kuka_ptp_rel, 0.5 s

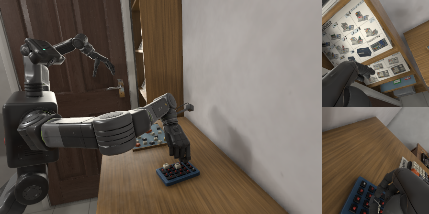R joints 115 59 -106 99 72 -114 132, 484 -424 45, 0 0 -100, -14 -99 0, 5, tips 18 32 107, 18 60 109, 7 45 63, -10 43 56, -22 41 51. L joints 5 128 43 109 115 -77 42, 407 273 310, 0 0 -100, -100 0 0, 96, tips 15 12 123, 21 -106 124, 4 -106 125, -13 -107 122, -28 -104 102. Torso joints 190. Base. Camera 118 -959 451, 46 84 -29, 87 -49 -5

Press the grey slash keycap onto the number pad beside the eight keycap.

R: PTP_REL {A1 0.97, A2 -0.18, A3 -2.22, A4 0.11, A5 0.56, A6 1.37, A7 0.64}
R: GRIP(0.3)
L: PTP_REL {A1 0.04, A2 0.04, A3 0.05, A4 -0.08, A5 0.05, A6 -0.06, A7 -0.04}
